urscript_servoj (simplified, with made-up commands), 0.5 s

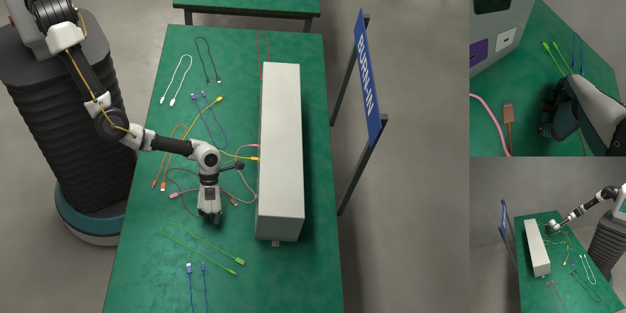R joints 1 40 57 5 -71 109, 259 -676 -3, 5 -2 -100, -44 -90 0, 14, tips 17 26 106, 17 68 108, 6 43 74, -10 41 65, -21 39 59. Torso joints 439. Base. Camera -49 -1307 1344, 29 50 -82, 88 -47 3
servoj([0.0257, 0.7010, 0.9872, 0.0883, -1.2367, 1.9030])
rq_move(217)
set_thumb([0.017, 0.026, 0.106])
set_index([0.017, 0.068, 0.108])
set_middle([0.006, 0.043, 0.074])
set_ring([-0.010, 0.041, 0.065])
set_little([-0.021, 0.039, 0.059])
set_torso([0.439])
set_base([0.000, 0.000, 0.0000])

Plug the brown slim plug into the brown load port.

servoj([-0.0892, 0.7390, 1.0617, 0.1168, -1.0987, 1.7048])
rq_move(241)
set_thumb([0.017, 0.030, 0.105])
set_index([0.018, 0.062, 0.106])
set_middle([0.006, 0.044, 0.073])
set_base([0.000, 0.000, 0.0006])
